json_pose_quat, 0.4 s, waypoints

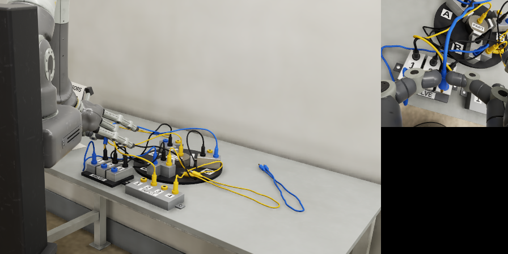R 542 -35 155, 66 -34 -67, -26 -94 23, 5, tips 0 -17 158, 30 94 177, 0 12 161, -30 95 177. Base. Camera -812 -457 636, 95 10 -30, 13 -99 6
{"arm": {"position": [0.542, -0.035, 0.155], "rotation": [0.156, 0.911, -0.079, 0.373], "gripper": 0.005, "thumb": [0.000, -0.017, 0.158], "index": [0.030, 0.094, 0.177], "middle": [0.000, 0.012, 0.161], "ring": [-0.030, 0.095, 0.177]}, "base": [0.000, 0.000, 0.000]}

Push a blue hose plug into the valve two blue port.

{"arm": {"position": [0.551, -0.026, 0.143], "rotation": [0.108, 0.841, -0.082, 0.523], "gripper": 0.000, "thumb": [0.000, 0.001, 0.147], "middle": [0.000, -0.016, 0.141], "ring": [-0.030, 0.094, 0.177]}}
